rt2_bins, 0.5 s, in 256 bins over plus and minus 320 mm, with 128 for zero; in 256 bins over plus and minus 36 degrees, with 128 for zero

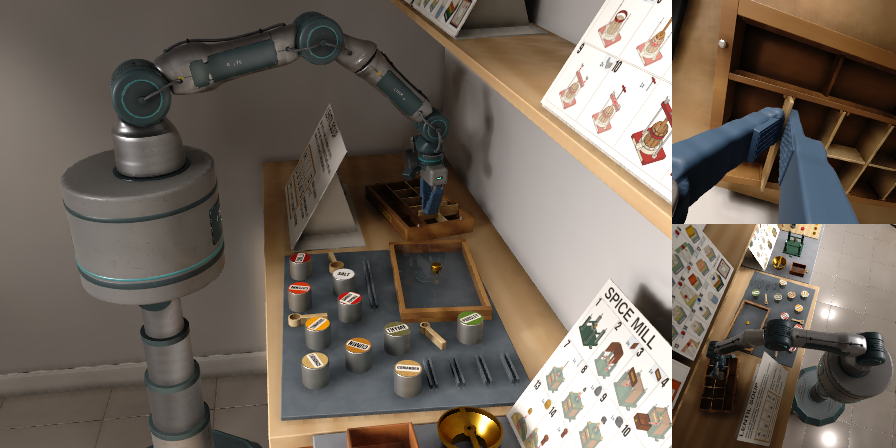R 710 159 46, 0 5 -100, -20 98 5, 2. Base. Camera 328 -1530 847, 7 90 -43, 99 -10 -4

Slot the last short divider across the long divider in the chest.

0 128 128 124 128 128 128 255 128 128 128
